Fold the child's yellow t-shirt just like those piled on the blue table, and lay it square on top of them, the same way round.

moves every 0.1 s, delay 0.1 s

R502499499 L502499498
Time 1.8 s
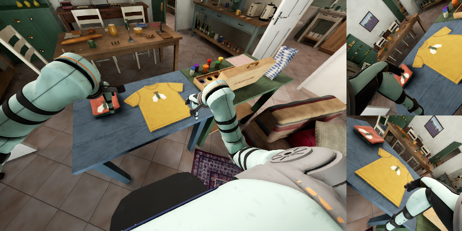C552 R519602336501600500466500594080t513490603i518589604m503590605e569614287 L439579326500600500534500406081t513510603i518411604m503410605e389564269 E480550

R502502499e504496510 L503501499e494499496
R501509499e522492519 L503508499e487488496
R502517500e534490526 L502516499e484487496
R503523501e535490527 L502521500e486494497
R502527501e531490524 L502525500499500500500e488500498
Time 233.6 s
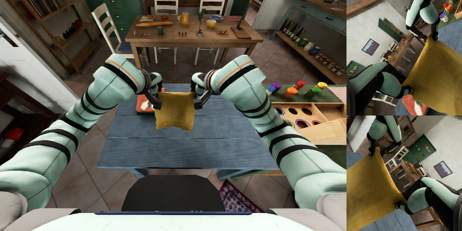C555 R515574328500598521465481591002t513528604i518543606m504544606e575585293 L480574328500598521461519410003t514472605i518457606m503457607e410581297 E500550

L499499502 B496550501
B497542501
B498532500
B499520500
hold
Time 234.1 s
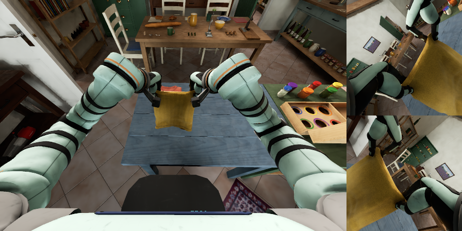C555 R515575329501598520464481592002t513528604i518543606m504544606e579585294 L480575329500598520461519410003t514472605i518457606m503457607e414582298 E500550

hold
hold
hold
hold
hold
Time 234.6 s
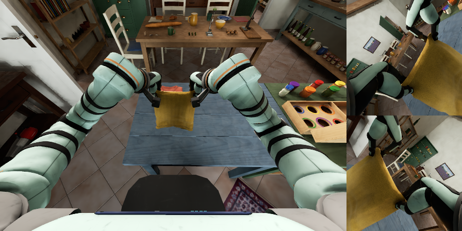C555 R513575329500598520464481592002t513528604i518543606m504544606e576585294 L479575329499598520461519410003t514472605i518457606m503457607e411582297 E500550

hold
hold
hold
hold
hold
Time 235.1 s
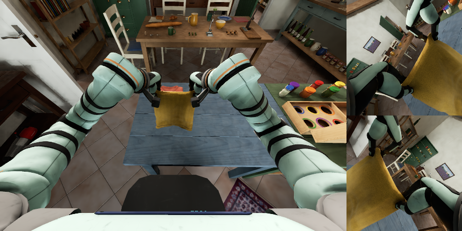C555 R514575329500598520464481592002t513528604i518543606m504544606e577585294 L479575329500598520461519410003t514472605i518457606m503457607e412582297 E500550

hold
hold
hold
hold
hold
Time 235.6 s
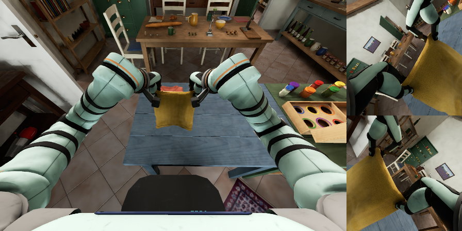C555 R514575329500598520464481592002t513528604i518543606m504544606e577585294 L479575329500598520461519410003t514472605i518457606m503457607e413582297 E500550

hold
hold
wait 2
R500498499 L500498499
R499498504501500500500 L499498504501500500500
R499498509502500500500 L499498509502500500500
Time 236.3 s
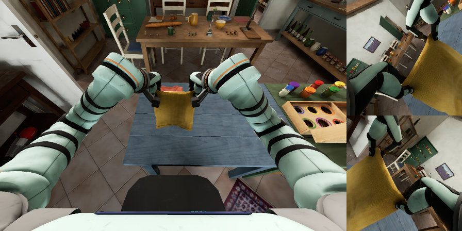C555 R514575329500598520464481592002t513528604i518543606m504544606e577585294 L479575329500598520461519410003t514472605i518457606m503457607e412582297 E500550

R499498512502500500500 L499498512502500500500
R499497513502500500500 L499497514502500500500
R499497514503500500500 L498497515503500500500
R498497515503500500500 L498497516503500500500
R498497517503500500500 L498497517503500500500
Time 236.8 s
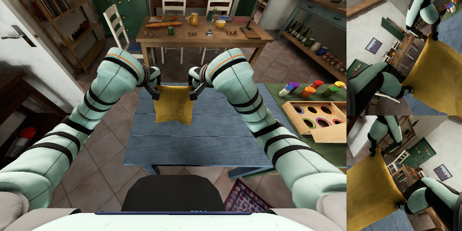C555 R513574337500597524465478591002t513529604i518543606m504544606e574587294 L478574338500597524461522410003t514472605i518457606m503457607e414584297 E500550

R499497519504500500500 L498497518504501499500e503505498
R499498520504500500500 L498498520504501499500
R499498520504500500500 L498498521504500500500
R498497521504500500500 L498497522504500500500
R498497522504500500500 L498497522504500500500
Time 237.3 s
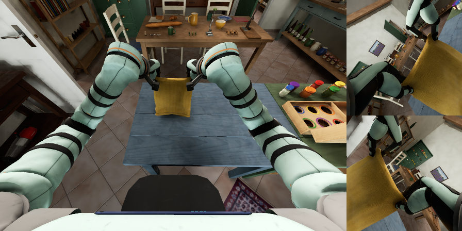C555 R512574348501596529464473589002t513529604i518543606m504544606e573586295 L478574348500596529461527412002t514472605i518457606m503457607e415585296 E500550

R498498523504500501500 L498498523505500500500
R499498524504500501500 L498498524505500499500
R499498524505500500500 L498498524504500499500
R499498525505500500500 L499498525504500500500
R499499525505500500500 L499498525505500500500
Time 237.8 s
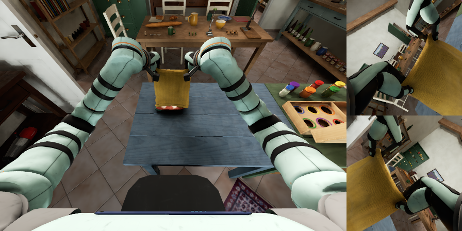C555 R511573363501593536465466587002t513529604i518543606m504544606e571582298 L477573364500593536461533414002t514472605i518457606m503457607e415582298 E500550

R499499525505500500500 L498498525505501499500
R499498525505500500500 L498499525505501499500
R499498525504500501500 L499499525505500500500
R499499525504500501500 L499499525505500500500
R499500525505500500500 L499500525504500500500
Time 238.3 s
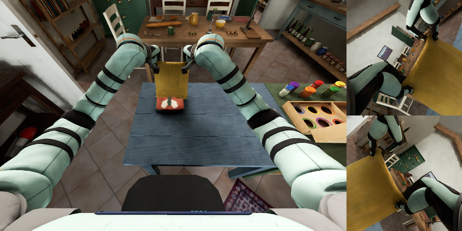C555 R511573377501591542465461585002t513529604i518543606m504544606e570579300 L476573378501590543461539417002t514472605i518457606m503457607e416580300 E500550

R499500524505500500500 L499500524504500499500
R499500524505500500500 L499500524505500499500
R499501523504499500500 L499500523505500500500
R500501522504499501500 L499501522504500500500
R500501521504500501500 L500501521504500499500
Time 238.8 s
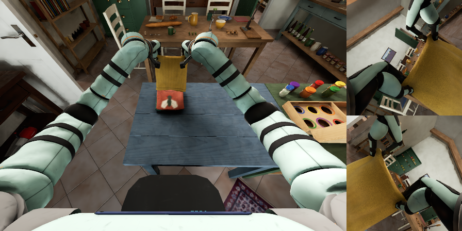C555 R510575391502587549464455582002t513529604i518543606m504544606e566575302 L476574392501587549461545420002t514472605i518457606m503457607e420576302 E500550

R500501520504500500500 L500501520504500499500
R500501519504500500500 L500502519504500500500
R500500518504500500500 L499501518504500500500
R500501517503500500500 L499501516503500500500
R499501516503500501500 L500500515503500500500
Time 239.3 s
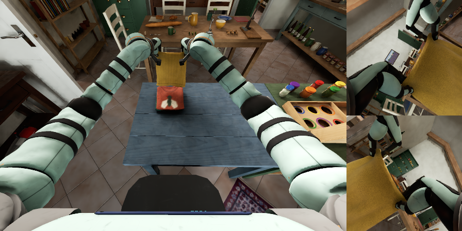C555 R510576403501584554464450579002t513529604i518543606m504544606e561571305 L475576404501584554461550423002t514472605i518457606m503457607e424572305 E500550

R500501514503500501500 L500500514503500500500
R501500513503500500500 L500500513503500500500
R500500511503500500500 L500501511
R500500509 L500500509502500499500
R500499505 L500499504
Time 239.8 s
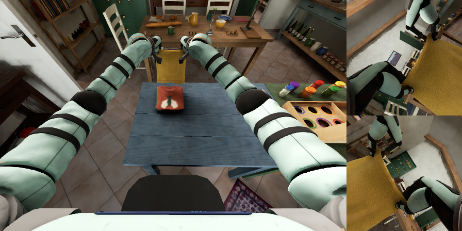C555 R510578412501582558464446576002t513529604i518543606m504544606e556566307 L475578413501582558461553425002t514472605i518457606m503457607e430567307 E500550

hold
hold
L500498498
hold
hold
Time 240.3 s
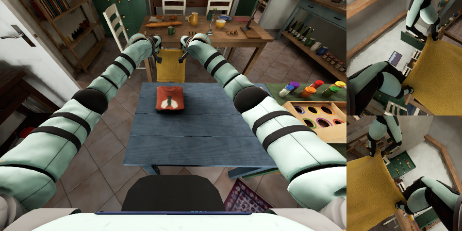C555 R510578414501581558464446576002t513529604i518543606m504544606e554564307 L475578415501581559461555426002t514472605i518457606m503457607e431566307 E500550

hold
hold
L499498497
R499497497 L498497497
hold
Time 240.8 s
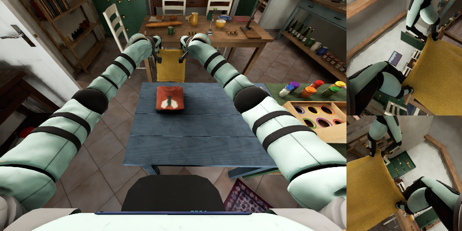C555 R510578414501581558464446576002t513529604i518543606m504544606e554564307 L475578415501581559461555426002t514472605i518457606m503457607e431566307 E500550

hold
hold
hold
hold
R501498498
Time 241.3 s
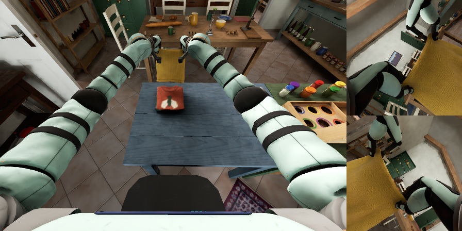C555 R509578414501581558464446576002t513529604i518543606m504544606e554564307 L475578415501581559461555426002t514472605i518457606m503457607e431566307 E500550

hold
hold
hold
hold
hold
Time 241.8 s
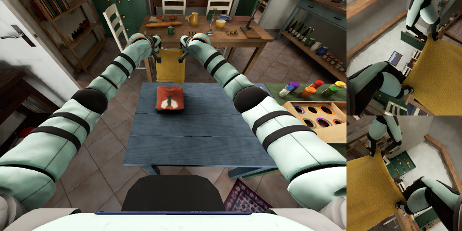C555 R509578414501581558464446576002t513529604i518543606m504544606e554564307 L475578415501581559461555426002t514472605i518457606m503457607e431566307 E500550

hold
hold
hold
hold
hold
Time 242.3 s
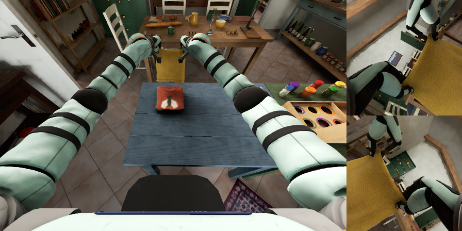C555 R509578414501581558464446576002t513529604i518543606m504544606e554564307 L475578415501581559461555426002t514472605i518457606m503457607e431566307 E500550

hold
hold
hold
R500499498501500500500 L500499498
R500500500 L500500500
R500502502501500500500 L500502501501500500500
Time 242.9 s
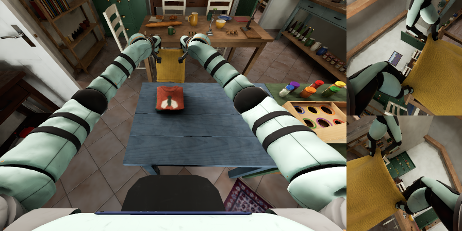C555 R509578415501581559464445576002t513529604i518543606m504544606e554564307 L475578415501581559461555426002t514472605i518457606m503457607e431566307 E500550

R500503503502499499500 L499503502502499500500
R500503504502499499500 L499504502502499499500
R500504504502499499500 L499505502502499499500
R500506503503499499500 L499506502502499499500
R500507502 L499507502502499500500
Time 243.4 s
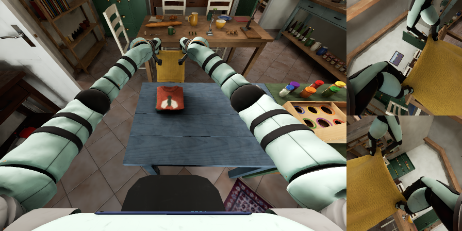C555 R509581418502579561462444573002t513529604i518543606m504544607e551563307 L475581417501579561463557427002t514472605i518457606m503457607e433566307 E500550

R501507502502499500500 L500507501502500500500
R501507501502499499500 L500508500502500499500
R500508500502500499500 L499508499502499499500
R500508499502500500500 L499508499502499500500
R500508498502500500500 L500508499502500500500
